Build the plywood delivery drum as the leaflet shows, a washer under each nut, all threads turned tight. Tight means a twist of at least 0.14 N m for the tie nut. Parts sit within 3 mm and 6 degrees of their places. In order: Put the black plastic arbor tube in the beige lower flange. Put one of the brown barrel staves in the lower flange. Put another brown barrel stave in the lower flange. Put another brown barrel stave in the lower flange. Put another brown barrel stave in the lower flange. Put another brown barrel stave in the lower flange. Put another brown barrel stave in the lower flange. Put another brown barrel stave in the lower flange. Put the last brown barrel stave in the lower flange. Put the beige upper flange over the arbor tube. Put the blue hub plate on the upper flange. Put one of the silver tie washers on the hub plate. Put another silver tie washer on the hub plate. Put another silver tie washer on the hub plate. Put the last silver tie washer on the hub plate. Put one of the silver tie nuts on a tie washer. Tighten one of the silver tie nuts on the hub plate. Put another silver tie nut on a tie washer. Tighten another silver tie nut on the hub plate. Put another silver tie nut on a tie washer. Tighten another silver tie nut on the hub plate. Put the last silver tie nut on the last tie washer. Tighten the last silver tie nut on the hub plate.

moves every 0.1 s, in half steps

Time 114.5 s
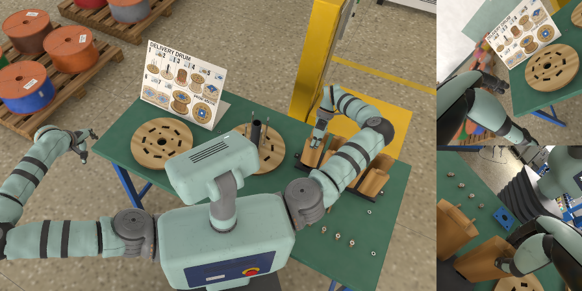C555 R590774442500600500451500413015t513526604i517553605m504554605e612701400 L388735410500600501485501401081t513510603i518411604m503410605e370689315

R446496492500518500500
R427496489500522500500
R414496487502524501500
R409498489502526501500
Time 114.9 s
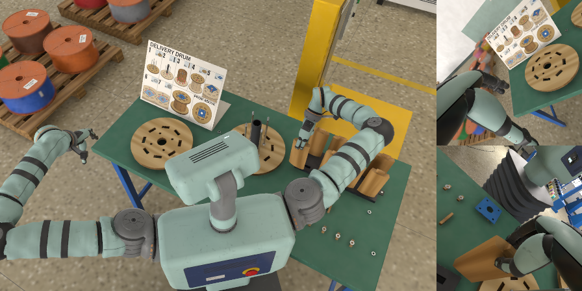C555 R575774441501600500438501421015t513526604i517553605m504554605e612701400 L388735410500600501485501401081t513510603i518411604m503410605e370689315

R409496489499528502500e488502514
R408496491499530502500e486498515
R407496493501530503500t501518494m500493497
R409496494501530503500
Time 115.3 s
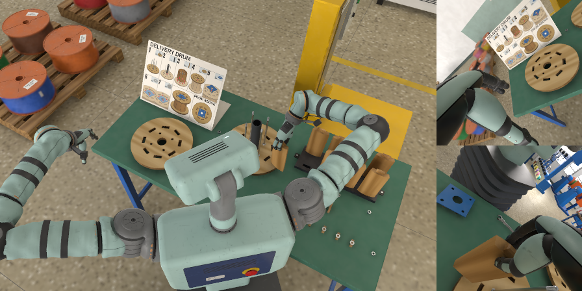C555 R554774439501600499422500437015t513526604i517553605m504554605e610702403 L388735410500600500485500401081t513510603i518411604m503410605e370689315

R409496498501532503500
R409498503502536501500
R410498508502538501500
R413496516501538503500
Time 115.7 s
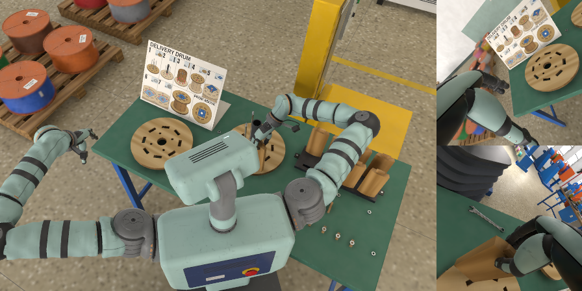C555 R534774441501600500409501459015t513526604i517553605m503553605e604703409 L388735410500600501485501401081t513510603i518411604m503410605e370689315

R419496522501540503500
R430496531501542503500
R437496540502544501500
R444496548504546502500
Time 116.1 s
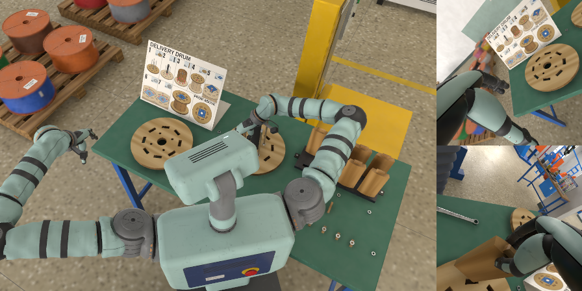C555 R518774448501600499401501490015t513526604i517553605m503553605e596703415 L388735410500600501485501401081t513510603i518411604m503410605e370689315

R452496554504550502500
R463496560502550501500
R473496562502548501500
R484498562502546501500e460476513
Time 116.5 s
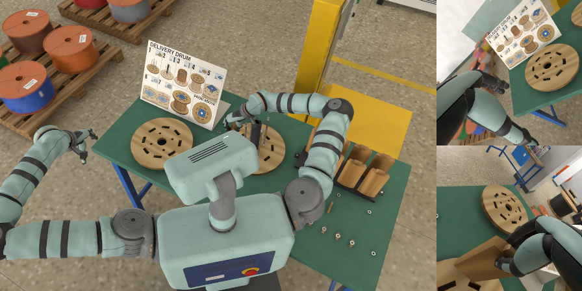C555 R509774461500600499404501526015t513526604i517553605m503553605e587701419 L388735410500600501485501401081t513510603i518411604m503410605e370689314

R495498558503542499500
R507498556504540500500
R518500552502538501500
R529500553502538501500e458462503
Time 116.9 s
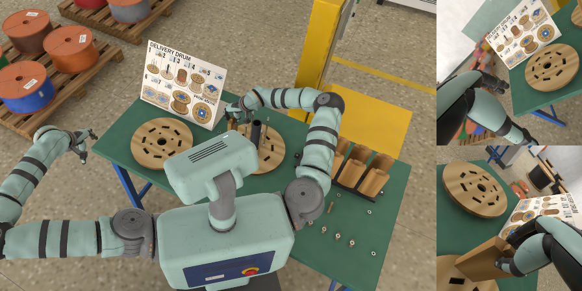C555 R509775473500600499416500555015t513526604i517552605m503553605e580696421 L387735410500600501485501401081t513510603i518411604m503410605e370689314

R540502554503536499500e445448501
R542498549504534497500e450458501
R536496539503528499500e462474500
R523496521501516498500i500488497m500493497
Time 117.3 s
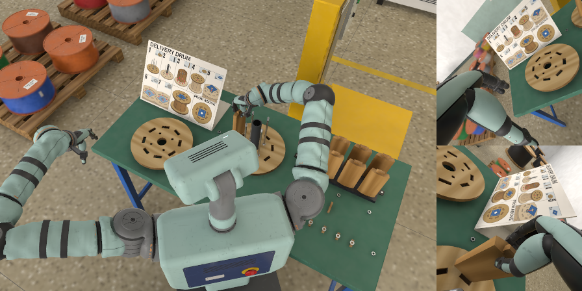C555 R517776484499600499432500573015t513526604i517552605m503553605e570688422 L387735410500600501485501401081t513510603i518411604m503410605e370689314

hold
hold
hold
hold
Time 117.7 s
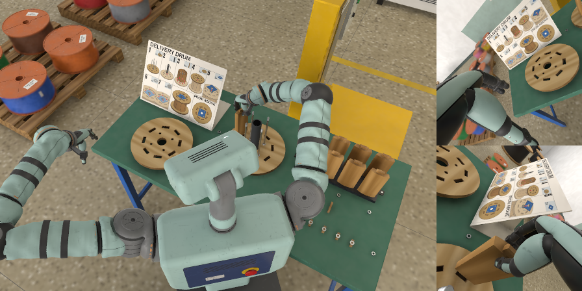C555 R518775485500600499434501575015t513526604i518552606m503553605e569687422 L388735410500600501485501401081t513510603i518411604m503410605e370689314

hold
R503496499
hold
hold
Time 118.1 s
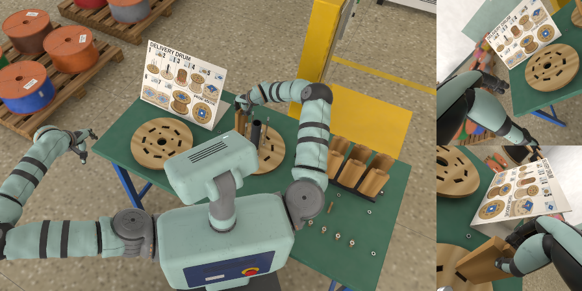C555 R518775485500600499434501575015t513526604i518552606m503553605e569687422 L388735410500600501485501401081t513510603i518411604m503410605e370689314

hold
R506498496501502503500
R510500494499502506500
R510502494
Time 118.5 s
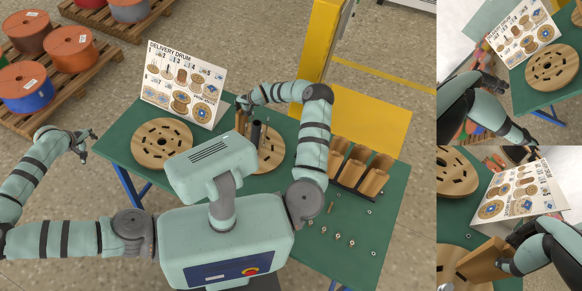C555 R519776485498600499434499576015t513526604i518552606m503553605e571688421 L387735410500600501485501401081t513510603i518411604m503410605e370689314

R507502495
hold
hold
R501498498
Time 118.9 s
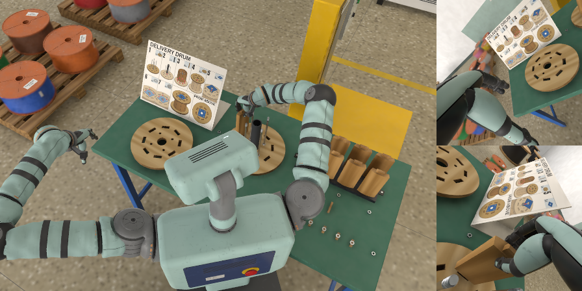C555 R520777484498600499434499576015t513526604i518552606m503553605e572688421 L388735410500600501485501401081t513510603i518411604m503410605e370689314

hold
hold
R502504496499500502500e495502502
R501510498
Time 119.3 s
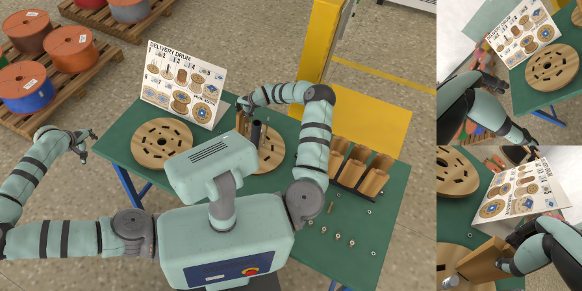C555 R520777484497600499434499576015t513526604i518552606m503553605e571689422 L388735410500600501485501401081t513510603i518411604m503410605e370689314

R501512498
R501512498502500501500
R501506498
hold
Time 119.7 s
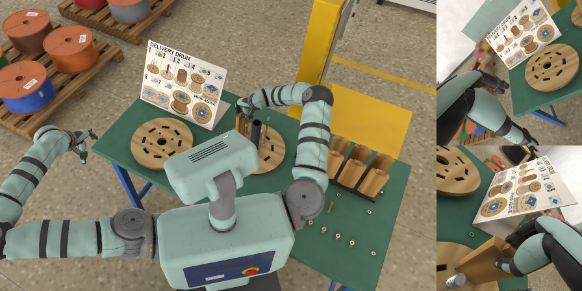C555 R519780484497600499435499576015t513526604i518552606m503553605e571690422 L388735410500600501485501401081t513510603i518411604m503410605e370689314

hold
Rt500509497i500494498m500496498
Rt501500500i500499500m500499500
Rt500499500i500501500m500501500
Rt500499500i500502500m500502500
Rt500499500i500503500m500503500
Rt500498500i500503500m500503500
Rt500495500i500506500m500505500
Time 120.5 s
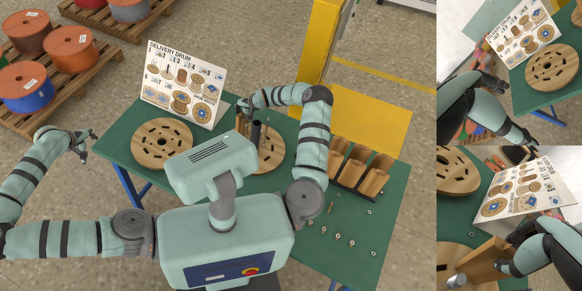C555 R519780484497600499435499576021t513523604i518556606m503556605e571690422 L388735410500600501485501401081t513510603i518411604m503410605e370689314

Rt500496500i500504499m501503500
hold
hold
hold
hold
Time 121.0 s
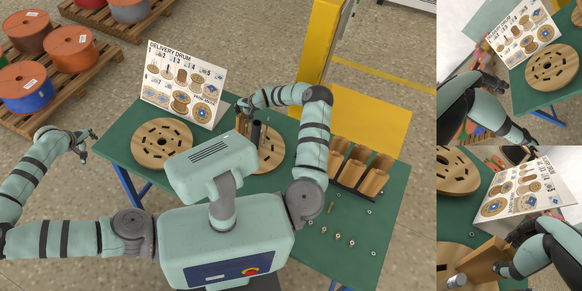C555 R519780484497600499435499576028t512519604i518560605m504559605e571690422 L388735410500600501485501401081t513510603i518411604m503410605e370689314

Re495502502
hold
R503482499
R503454499501500498500
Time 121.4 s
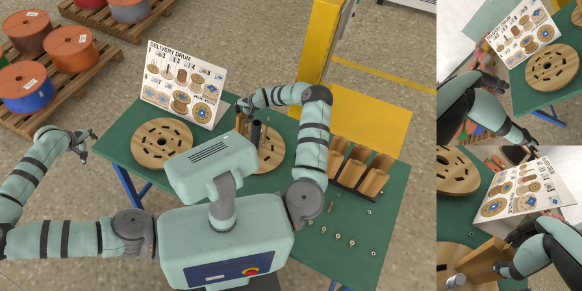C555 R519779484497600499435498576028t512519604i518560605m504559605e570689422 L388735410500600501485501401081t513510603i518411604m503410605e370690314

R503442495500500496500
R506440492500500496500
R515448488502494496500t500496500i500503500m500504500
R527462482501482498500
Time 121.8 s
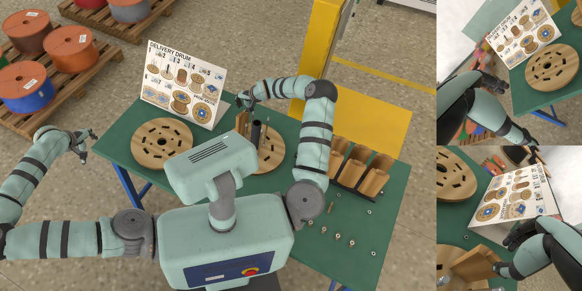C555 R520768483499600500434500575028t512519604i518560605m504559605e571680418 L387735410500600501485501401081t513510603i518411604m503410605e370690314

R544476475498470499500
R564486468498462499500
R581490456500454500500
R595488446499442502500
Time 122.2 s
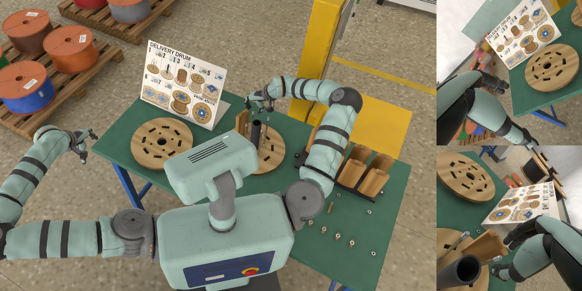C555 R531764477501600500418501557035t512516604i518563605m504563605e591685412 L388735410500600501485501401081t513510603i518411604m503410605e370690314

R605488439499436502500
R609490437500434500500
R606492438498434499500
R606494438496434500500
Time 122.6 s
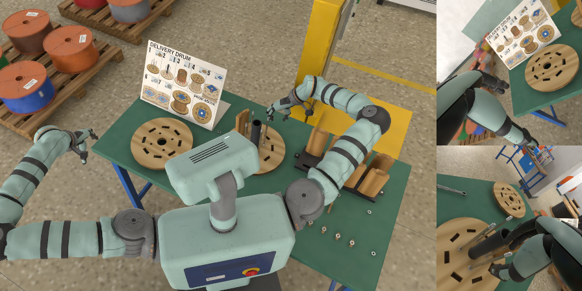C555 R554762464500600501401500513035t512515604i518563605m504563605e608691402 L388735410500600501485501401081t513510603i518411604m503410605e370690314

R606500438496432498500
R606506438498434499500e519502481
R608510439498434499500
R606512438498434499500
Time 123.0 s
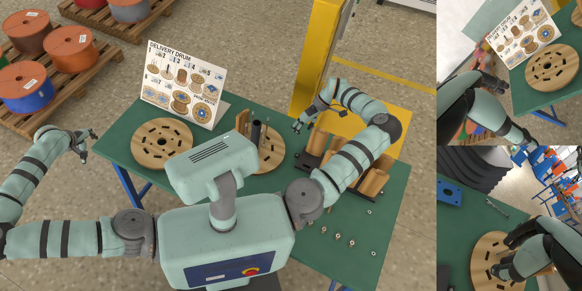C555 R580763449500600501410500457035t512515604i518563605m504563605e614692395 L388735410500600501485501401081t513510603i518411604m503410605e370689315

R604514438496436498500
R597512442496438498500
R583510453497446496500
R565510461499454497500
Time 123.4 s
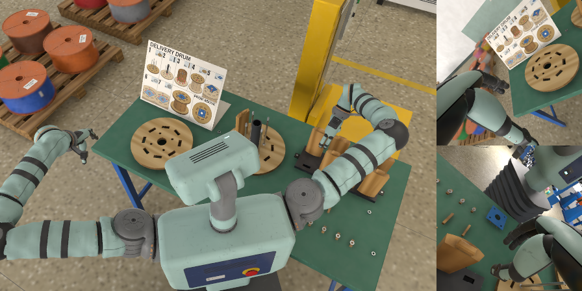C555 R599766438499600501434500425035t512515604i518563605m504563605e617693391 L388735410500600501485501401081t513510603i518411604m503410605e370689315

R546512472498466499500
R530514482499484497500
R517510489499494497500
hold
